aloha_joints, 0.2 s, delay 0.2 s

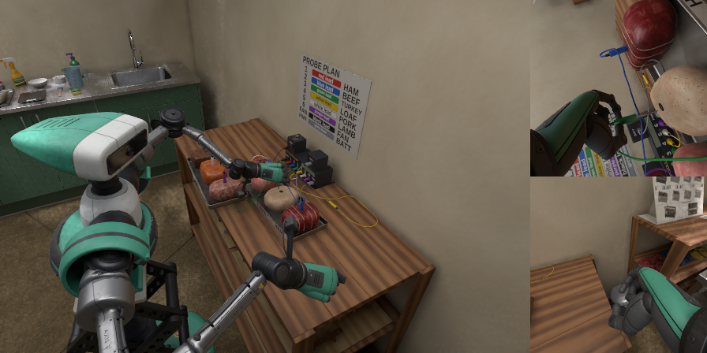R joints 75 88 -58 117 73 -57 80, 526 -328 239, 30 50 -81, 83 -55 -3, 12, tips 17 28 106, 17 66 108, 6 44 74, -10 40 66, -21 39 59. L joints 111 52 -120 111 9 -54 28, 635 230 166, 71 59 -38, -65 76 -2, 1, tips 18 -35 106, 23 -56 108, 7 -46 62, -10 -43 55, -22 -42 50. Torso joints 265. Base. Camera 239 -770 905, 24 78 -57, 95 -30 0
[1.941, 0.911, -2.102, 1.937, 0.152, -0.935, 0.490, 0.01, 0.018, -0.035, 0.106, 0.023, -0.056, 0.108, 0.007, -0.046, 0.062, -0.010, -0.043, 0.055, -0.022, -0.042, 0.050, 1.316, 1.534, -1.008, 2.047, 1.281, -0.994, 1.401, 0.12, 0.017, 0.028, 0.106, 0.017, 0.066, 0.108, 0.006, 0.044, 0.074, -0.010, 0.040, 0.066, -0.021, 0.039, 0.059, 0.265, 0.000, 0.000, 0.000]

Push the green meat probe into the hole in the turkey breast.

[1.942, 0.911, -2.101, 1.937, 0.153, -0.936, 0.490, 0.01, 0.019, -0.046, 0.099, 0.021, -0.045, 0.101, 0.007, -0.046, 0.063, -0.010, -0.043, 0.055, -0.022, -0.042, 0.050, 1.317, 1.534, -1.007, 2.046, 1.281, -0.995, 1.401, 0.12, 0.017, 0.028, 0.106, 0.017, 0.066, 0.108, 0.006, 0.044, 0.074, -0.010, 0.040, 0.066, -0.021, 0.040, 0.059, 0.265, 0.000, 0.000, 0.000]
